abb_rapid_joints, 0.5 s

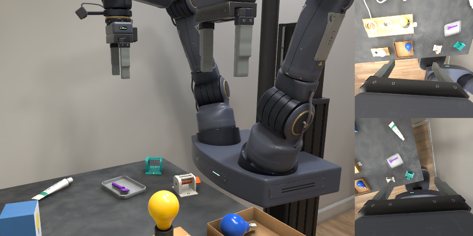R joints -45 35 -10 65 -11 93 37, 445 21 1069, 0 0 -100, 0 -100 0, 110. L joints 9 -3 0 82 -20 96 -12, 349 381 1099, 0 -1 -100, 0 -100 1, 101. Torso joints 420. Camera 609 838 1126, -36 -91 -21, -93 37 0
T_ROB_R: MoveAbsJ [-45.2,34.7,-9.7,65.2,-10.5,92.7,37.3], vmax, fine, tool0;
T_ROB_R: g_MoveTo 110.0;
T_ROB_L: MoveAbsJ [9.2,-2.5,-0.1,82.5,-19.7,96.5,-12.2], vmax, fine, tool0;
T_ROB_L: g_MoveTo 101.5;
Set_torso [419.6];

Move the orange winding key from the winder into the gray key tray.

T_ROB_L: MoveAbsJ [6.1,-7.3,3.6,104.1,-17.1,82.8,-0.3], vmax, fine, tool0;
T_ROB_L: g_MoveTo 50.1;
